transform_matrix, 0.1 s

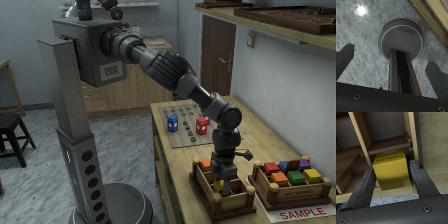R 87 -780 110, 0 0 -100, -49 -87 0, 53. L 338 190 416, 0 0 -100, 0 -100 0, 110. Base. Camera -519 -1152 770, 61 65 -46, 72 -69 -2
right matrix: 0.872 -0.489 0.004 0.087 -0.489 -0.872 0.000 -0.780 0.004 -0.002 -1.000 0.110; gripper: 0.053
left matrix: 1.000 -0.002 -0.001 0.338 -0.002 -1.000 0.001 0.190 -0.001 -0.001 -1.000 0.416; gripper: 0.110
base: 0.000 0.000 0.000

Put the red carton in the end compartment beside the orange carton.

right matrix: 0.872 -0.489 0.003 0.087 -0.489 -0.872 0.000 -0.780 0.003 -0.001 -1.000 0.137
left matrix: 1.000 -0.002 0.000 0.338 -0.002 -1.000 0.000 0.190 0.000 0.000 -1.000 0.417
